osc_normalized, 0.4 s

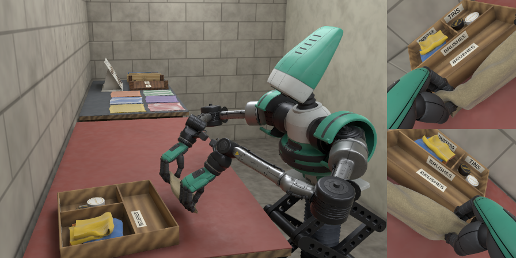R 558 -98 75, 0 11 -99, 99 10 1, 1, tips 14 42 122, 22 58 125, 5 58 125, -13 52 122, -28 54 109. L 552 96 73, 0 -10 -99, -99 10 -1, 0, tips 15 -47 122, 21 -58 126, 4 -53 124, -12 -51 122, -27 -53 109. Base. Camera 899 1142 641, -31 -91 -28, -95 32 0

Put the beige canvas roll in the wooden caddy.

[0.010, 0.001, 0.122, 0.000, 0.000, 0.000, 1.00, 0.000, 0.000, 0.000, 0.000, 0.000, 0.000, 0.000, 0.000, 0.000, 0.000, 0.000, 0.000, 0.000, 0.000, 0.000, 0.009, 0.003, 0.123, 0.000, 0.000, 0.000, 1.00, 0.000, 0.000, 0.000, 0.000, 0.000, 0.000, 0.000, 0.000, 0.000, 0.000, 0.000, 0.000, 0.000, 0.000, 0.000, 0.000, 0.000, 0.000]
